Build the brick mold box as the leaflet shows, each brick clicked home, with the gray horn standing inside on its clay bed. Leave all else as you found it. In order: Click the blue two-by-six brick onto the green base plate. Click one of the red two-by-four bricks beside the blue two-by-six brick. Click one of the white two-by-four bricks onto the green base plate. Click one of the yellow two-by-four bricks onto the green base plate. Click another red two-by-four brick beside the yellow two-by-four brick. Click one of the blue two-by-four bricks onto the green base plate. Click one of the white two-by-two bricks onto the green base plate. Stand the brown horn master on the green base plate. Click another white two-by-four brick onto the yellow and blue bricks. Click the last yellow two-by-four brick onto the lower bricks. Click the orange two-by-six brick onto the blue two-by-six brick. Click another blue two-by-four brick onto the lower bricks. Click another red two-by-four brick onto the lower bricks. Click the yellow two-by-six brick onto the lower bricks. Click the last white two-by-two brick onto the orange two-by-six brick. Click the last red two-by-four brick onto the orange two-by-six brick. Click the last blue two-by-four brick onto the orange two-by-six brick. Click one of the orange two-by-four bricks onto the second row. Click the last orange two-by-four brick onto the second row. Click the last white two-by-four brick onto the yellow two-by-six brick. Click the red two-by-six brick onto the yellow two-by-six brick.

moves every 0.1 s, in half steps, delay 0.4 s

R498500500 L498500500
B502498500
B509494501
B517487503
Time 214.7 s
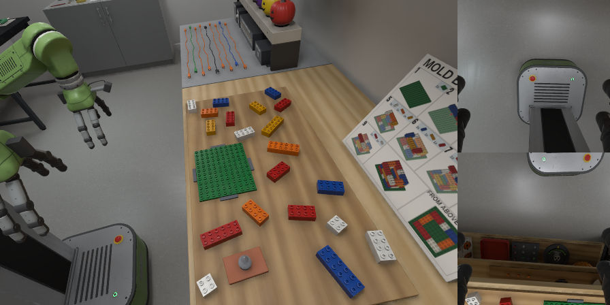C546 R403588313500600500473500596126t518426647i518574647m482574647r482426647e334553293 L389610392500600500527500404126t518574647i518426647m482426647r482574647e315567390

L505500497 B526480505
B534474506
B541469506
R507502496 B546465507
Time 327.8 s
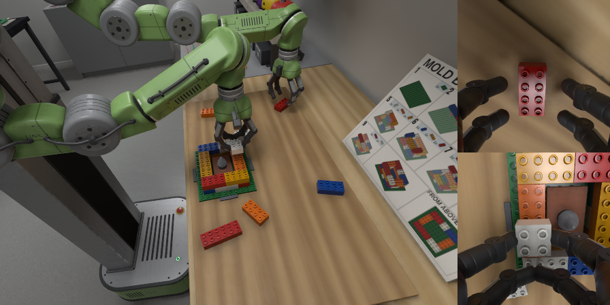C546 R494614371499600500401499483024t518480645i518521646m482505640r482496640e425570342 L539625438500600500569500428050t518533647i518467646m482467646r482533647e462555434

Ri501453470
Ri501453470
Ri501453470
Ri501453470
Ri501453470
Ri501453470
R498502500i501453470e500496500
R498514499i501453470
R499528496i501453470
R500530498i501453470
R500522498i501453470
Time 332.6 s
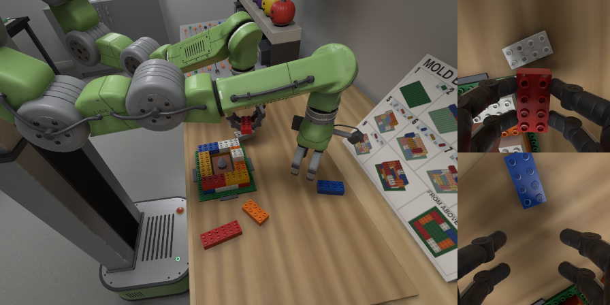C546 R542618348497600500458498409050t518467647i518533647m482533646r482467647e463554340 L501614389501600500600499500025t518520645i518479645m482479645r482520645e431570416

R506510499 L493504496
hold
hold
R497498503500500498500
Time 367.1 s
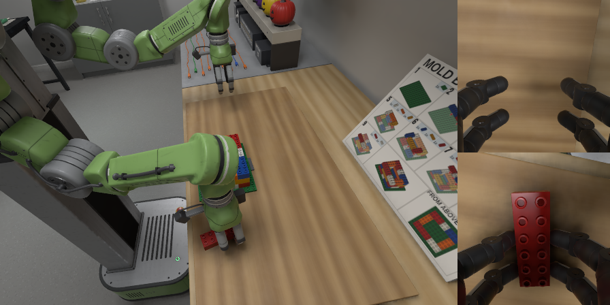C546 R486632314500600500463500593028t518477646i518521646m482522646r482478646e413587329 L486610440500600500484500599049t519533646i518467647m482467647r482533646e412569433

Rt500531484r500544473
R498496500
R498486500
R499474502500502500500
R497452511500510500500
R496432524500522500500
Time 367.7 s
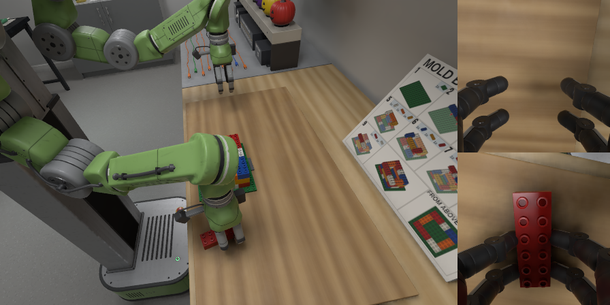C546 R486632314500600500463500593024t518480645i518521645m482521646r482480645e413587330 L486610440500600500484500599049t519533646i518467647m482467647r482533646e412569433

R491424548500542500500
R489426571500562500500
R489452587500578502500
R486482594502586501500
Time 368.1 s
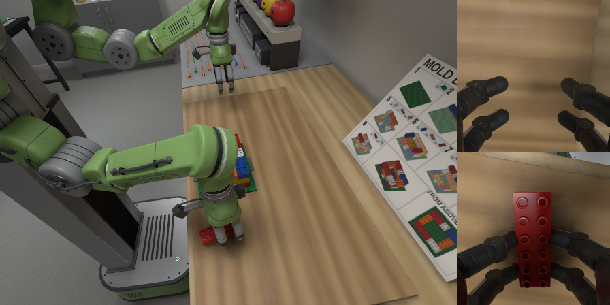C546 R486628314500600500465500594025t518480645i518521645m482521646r482480645e413585330 L486610440500600500484500599049t519533646i518467647m482467647r482533646e412569433

R476500595502590501500
R467500593502590500500
R461500592502590500500
R459500591502590501500
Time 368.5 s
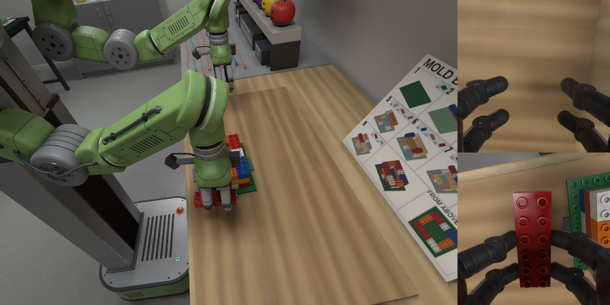C546 R485613328501600499507501600024t518480645i518521645m482521646r482480645e413578332 L485609440500600500484500599049t519533646i518467647m482467647r482533646e412569433

R461500584502584501500
R467500574502574501500
R473500558502558500500
R480502544502544500500
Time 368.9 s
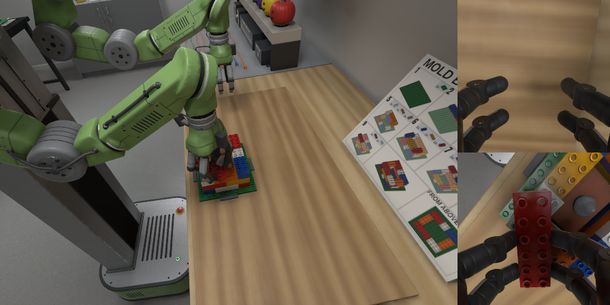C546 R479613348501600499566500575024t518480645i518521645m482521646r482480645e408578334 L486610441500600500484500599049t519533646i518467647m482467647r482533646e412569433

R486504528502528500500
R491506515502516501500
R495504505
hold
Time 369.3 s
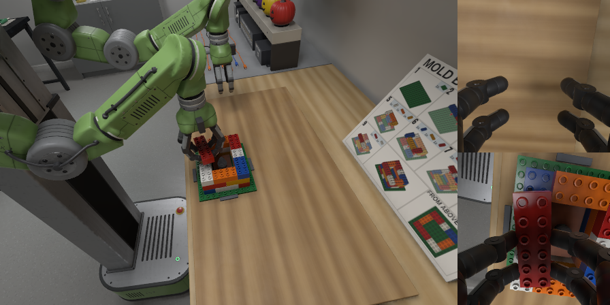C546 R472613363500600499595500531024t518480645i518521645m482521646r482480645e407578334 L486610441500600500484500599049t519533646i518467647m482467647r482533646e412569433

hold
Re486466493
hold
hold
